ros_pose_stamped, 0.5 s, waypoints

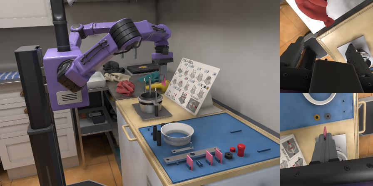R 499 -171 269, -1 -11 -99, -100 2 1, 3. L 470 381 292, 0 0 -100, 71 -70 0, 94. Base. Camera 64 -1195 567, 27 91 -32, 95 -30 -5
right_pose: {position: {x: 0.4989, y: -0.1711, z: 0.2694}, orientation: {x: 0.699, y: -0.712, z: 0.038, w: 0.043}}
right_gripper: {position: 0.0028}
left_pose: {position: {x: 0.4700, y: 0.3806, z: 0.2920}, orientation: {x: -0.923, y: -0.384, z: 0.001, w: 0.001}}
left_gripper: {position: 0.0940}
base: {forward: 0.0000, left: 0.0000, turn_left: 0.000}

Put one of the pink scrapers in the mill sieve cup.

right_pose: {position: {x: 0.5042, y: 0.0387, z: 0.2867}, orientation: {x: 0.699, y: -0.713, z: 0.037, w: 0.038}}
right_gripper: {position: 0.0004}
